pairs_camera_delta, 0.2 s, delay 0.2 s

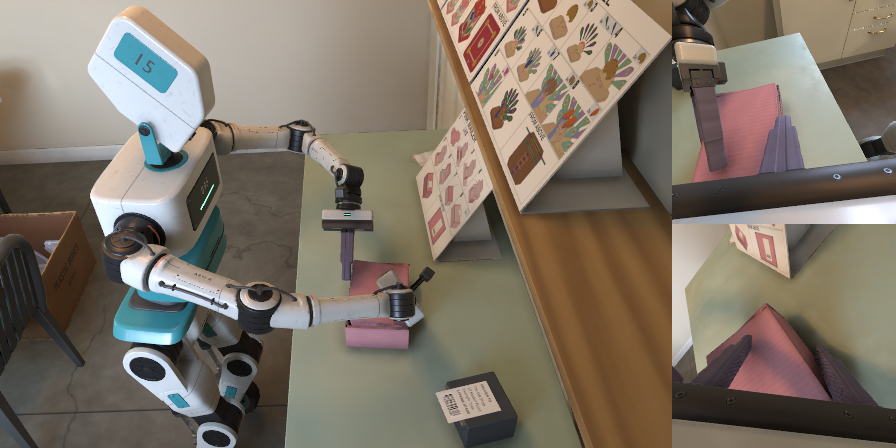R 166 172 1553, 11 1 99, 59 80 -8, 97. L 26 129 1531, -4 98 -22, -99 -1 11, 0. Base. Camera 1171, -6 -78 -62

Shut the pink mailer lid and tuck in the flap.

R: position x=+2 y=+4 z=+2 rotation rx=-0.9 ry=+0.2 rz=-0.1 grip=-1 | L: position x=+30 y=+11 z=+12 rotation rx=+6.0 ry=+0.7 rz=-0.1
